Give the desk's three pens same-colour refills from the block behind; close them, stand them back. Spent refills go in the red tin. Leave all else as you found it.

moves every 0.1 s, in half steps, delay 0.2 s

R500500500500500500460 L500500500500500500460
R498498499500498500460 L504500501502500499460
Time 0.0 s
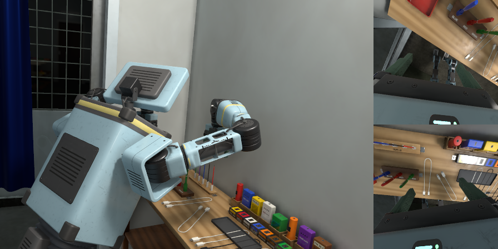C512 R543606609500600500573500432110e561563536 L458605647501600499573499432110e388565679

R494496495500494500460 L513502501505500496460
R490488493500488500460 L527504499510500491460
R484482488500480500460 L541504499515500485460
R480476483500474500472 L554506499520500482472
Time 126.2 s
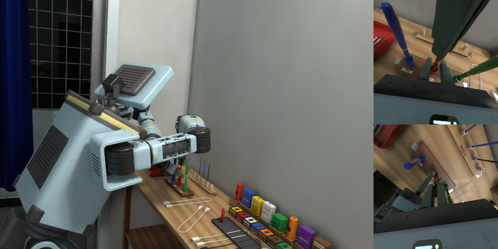C512 R506636647500600500600500503009e520581572 L507651648565558550561500421022e444573677

R500510500
R500510500
R500506500
hold
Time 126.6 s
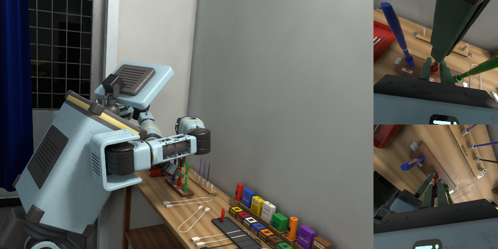C512 R506638647500600500600500503009e521583572 L507651648565558550561500421022e444573677

hold
L501500502500500500478
hold
hold
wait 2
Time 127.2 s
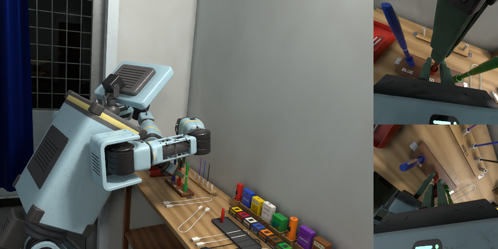C512 R505639647500600500600500503009e521583572 L507651648565558550561500421022e444573677

hold
hold
hold
R500502500500524500500 L500502500
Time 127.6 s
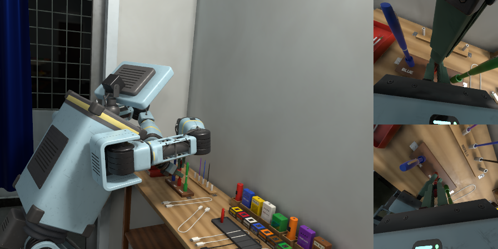C512 R505639647500600500600500503009e521583572 L507651648565558550561500421009e444573677

R500504500498568501500
R500504500498598501500
R500504500500608500500
R500504500500610500500
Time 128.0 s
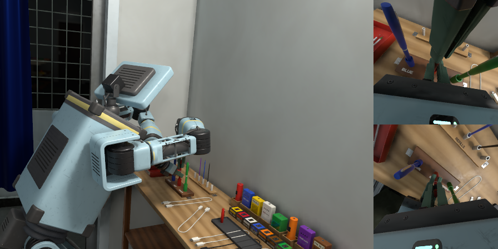C512 R505639647500600500596500471009e520583572 L507651648565557550561500421009e444573677

R500504500501610502500e501490496
R500504500501610502500
R500504500500610500500
R500504500498610501500
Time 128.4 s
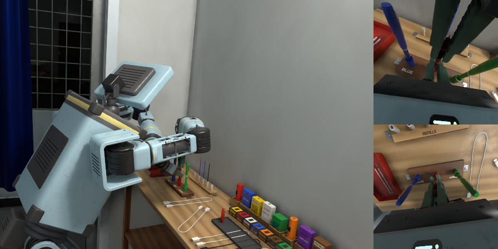C512 R505639647499600500544501410009e520581572 L507651648565557550561500421009e444573677

R500504500499608502500
R500504500501608502500
R502504499500610500500e498486501
R500504500500610500500
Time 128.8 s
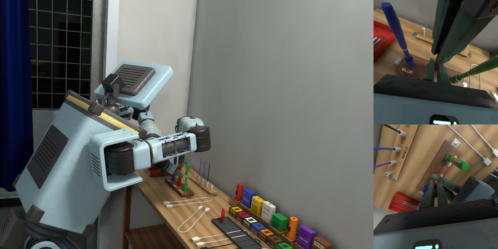C512 R505639647499600500464500407009e520580572 L507651648565557550561500421009e444573676

R500504500500610500500
R500504500499610502500
R502504499499610502500
R500504500500610500500
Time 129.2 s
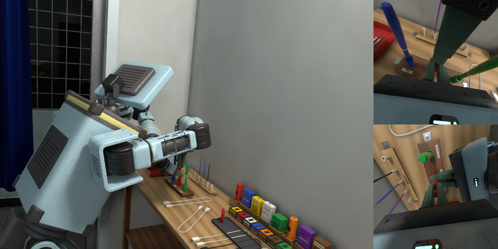C512 R505639647500600501407500463009e520577572 L507651648565557550561500421009e444573676

R500504500500610500500e496482499
R500504500498608501500
R500504500498608501500
R500504500500610500500
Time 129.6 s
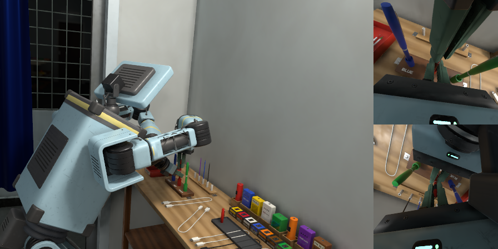C512 R505639647500600501410499544009e519575572 L507651648565557550561500421009e444573676

R500504500501610502500
R500504500501608502500
R500504500498608501500e489480505
R500504500498608501500
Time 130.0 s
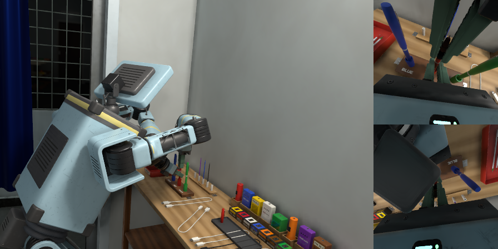C512 R505639647500600501471499596009e518572572 L507651648565557550561500421009e444573676

R500504500500608500500
R502504499500608500500
R502504499499608502500
R500504500498584501500
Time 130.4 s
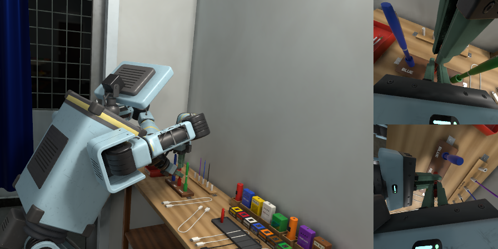C512 R505639647501600501550499587009e516568573 L507651648565557550561500421009e444573676

R500504500500542500500
hold
hold
R500500500500500500500
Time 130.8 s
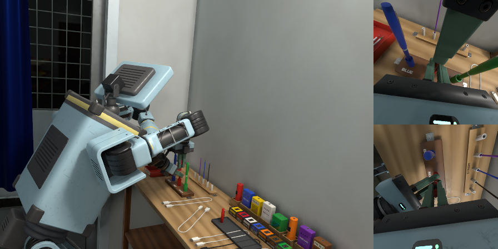C512 R505639647500600500585500553009e515566573 L507651648565557550561500421009e444573676

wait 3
R500500500500500500510
R500500500500500500509
hold
hold
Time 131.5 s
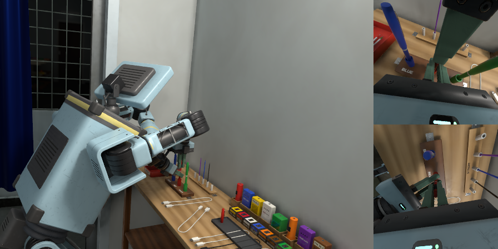C512 R505639647500600500585500552010e515566573 L507651648565557550561500421009e444573676

R501500502500496500500
R502502501500462500500
R500504500499420498500
R500502500499398498500
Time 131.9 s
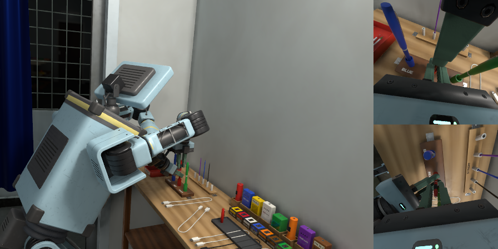C512 R505639647500600500585500553018e515566573 L507651648565557550561500421009e444573676

R500500500500394500500
R500502500500394500500
R500502500500392500500
R500500500499392498500
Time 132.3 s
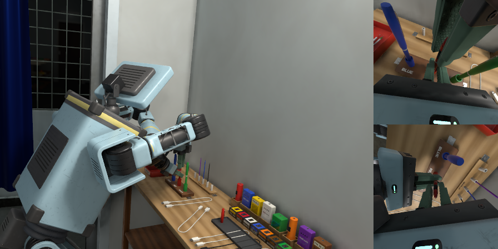C512 R505639647500600500540500591018e517570573 L507651648565557550561500421009e444573676

R502500501501394498500
R500500500500394500500
R500500500500392500500e504510499
R501500502500392500500
